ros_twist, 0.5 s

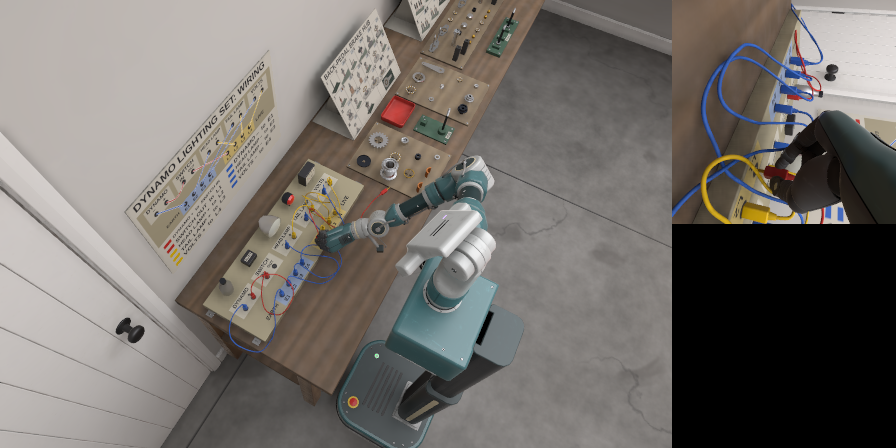R 463 -206 33, 81 -8 -58, 16 98 9, 1, tips 14 35 124, 16 57 125, 6 45 62, -10 43 55, -22 42 51. Base. Camera 104 392 1482, 21 -41 -89, -88 -48 2

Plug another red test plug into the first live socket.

twist: {linear: {x: 0.006, y: 0.001, z: -0.002}, angular: {x: 0.00, y: 0.00, z: 0.00}}
gripper: {position: 0.000}
thumb: {thumb_x: 0.000, thumb_y: 0.000, thumb_z: 0.000}
index: {index_x: 0.000, index_y: 0.000, index_z: 0.000}
middle: {middle_x: 0.000, middle_y: 0.000, middle_z: 0.000}
ring: {ring_x: 0.000, ring_y: 0.000, ring_z: 0.000}
little: {little_x: 0.000, little_y: 0.000, little_z: 0.000}
cmd_vel: {linear: {x: 0.000, y: 0.000}, angular: {z: 0.000}}
